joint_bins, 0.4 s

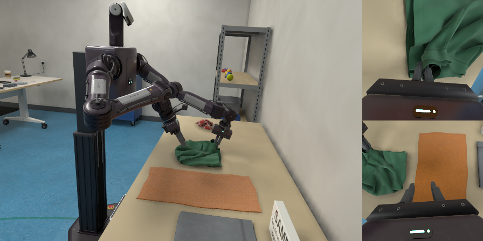R joints 32 60 -40 131 -77 -43 125, 446 -197 983, 51 10 -85, 19 -98 0, 42. L joints 58 -12 -5 18 25 -93 -102, 612 109 855, -28 1 -96, -96 1 28, 5. Torso joints 795. Base. Camera 550 -1271 1417, -10 95 -29, 99 13 6

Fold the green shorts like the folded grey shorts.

128 128 128 128 128 128 128 98 140 129 136 106 106 137 147 16 128 128 128 128
